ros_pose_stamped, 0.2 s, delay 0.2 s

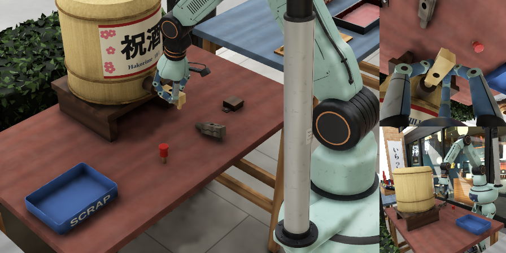R 496 89 170, 17 -2 -98, -11 99 -4, 20, tips 0 -27 146, 6 12 141, -4 12 141. Base. Camera -586 887 1048, 63 -50 -59, -63 -78 0
pose: {position: {x: 0.4964, y: 0.0886, z: 0.1697}, orientation: {x: -0.058, y: 0.994, z: -0.017, w: 0.087}}
gripper: {position: 0.0201}
thumb: {thumb_x: 0.0000, thumb_y: -0.0273, thumb_z: 0.1464}
index: {index_x: 0.0064, index_y: 0.0122, index_z: 0.1410}
middle: {middle_x: -0.0042, middle_y: 0.0123, middle_z: 0.1405}
base: {forward: 0.0000, left: 0.0000, turn_left: 0.000}

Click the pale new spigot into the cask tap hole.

pose: {position: {x: 0.5067, y: 0.0903, z: 0.1703}, orientation: {x: -0.059, y: 0.994, z: -0.017, w: 0.088}}
gripper: {position: 0.0050}
thumb: {thumb_x: 0.0000, thumb_y: 0.0084, thumb_z: 0.1264}
index: {index_x: -0.0155, index_y: -0.0088, index_z: 0.1199}
middle: {middle_x: 0.0167, middle_y: -0.0098, middle_z: 0.1195}
base: {forward: -0.0001, left: 0.0000, turn_left: 0.000}
